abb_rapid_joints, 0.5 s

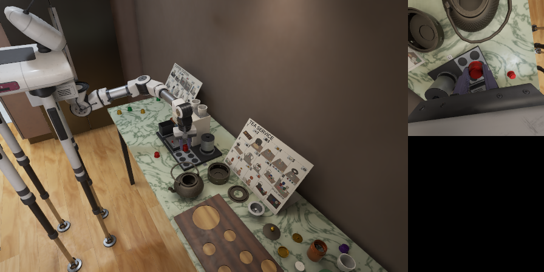R joints 12 104 93 76 76 90 18, 625 -465 162, 0 -1 -100, -96 27 0, 29. Torso joints 669. Base. Camera 172 -1266 964, 46 64 -62, 83 -55 4
MoveAbsJ [11.7,103.5,92.6,76.2,76.4,90.4,18.2], vmax, fine, tool0;
g_MoveTo 29.2;
Set_torso [669.2];
Set_base [0.0,0.0,0.0];

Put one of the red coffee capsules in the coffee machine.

g_MoveTo 23.3;
Set_base [-10.1,35.9,0.0];
